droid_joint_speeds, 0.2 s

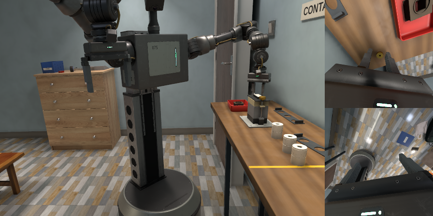R joints -23 136 20 106 -66 37 131, 447 -472 1064, 0 0 -100, 0 -100 0, 110. L joints 120 58 -130 118 -70 7 -113, 437 414 881, 0 -1 -100, -98 -19 0, 38. Torso joints 660. Base. Camera 1037 -747 1160, -76 60 -27, 63 78 -5

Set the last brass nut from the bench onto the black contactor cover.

[0.00, 0.00, -0.01, -0.02, 0.00, 0.01, -0.02, 0.00, -0.07, 0.24, -0.10, -0.03, 0.03, -0.15, 0.36, 0.66, -0.004, 0.000, 0.000, 0.00]
